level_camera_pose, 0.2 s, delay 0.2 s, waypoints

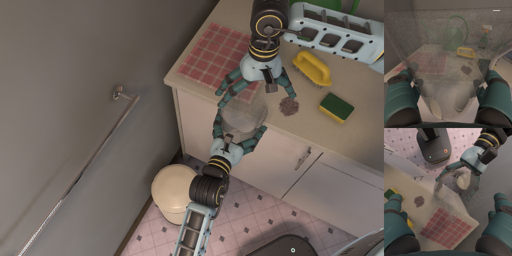R 129 595 400, 2 99 -12, -99 0 -13, 112, tips 18 -85 120, 19 85 120, -19 84 120, -19 -85 119. L 105 723 389, 43 17 89, 90 0 -44, 111, tips 19 64 131, 19 -62 132, -19 -58 133, -19 60 132. Camera 879, -3 88 47, 100 4 0
R532649350502599488401500487112t500500500i500500500m500500500r500500500 L526681347543517589590500456111t500500500i500500500m500500500r500500500

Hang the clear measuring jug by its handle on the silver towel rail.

R549647361502599488401501486112t500499499i500501499m500501499r500500499 L504683345507501600599508493096t500492503i500518504m500513503r500487503
